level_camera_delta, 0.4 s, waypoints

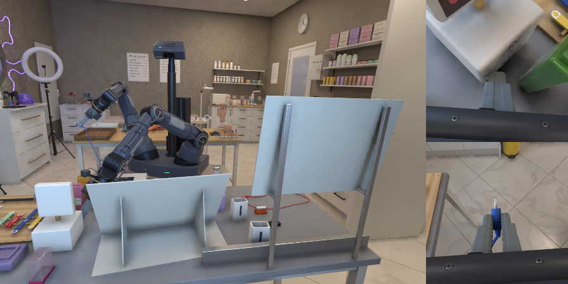R -726 253 1286, -69 70 -19, -26 0 96, 11. L -473 501 782, -40 77 -50, -79 -1 61, 0. Base. Camera 545, 1 25 97, 100 -4 0

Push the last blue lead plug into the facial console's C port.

R500500500500500500489 L511500481500500500501 B500500500
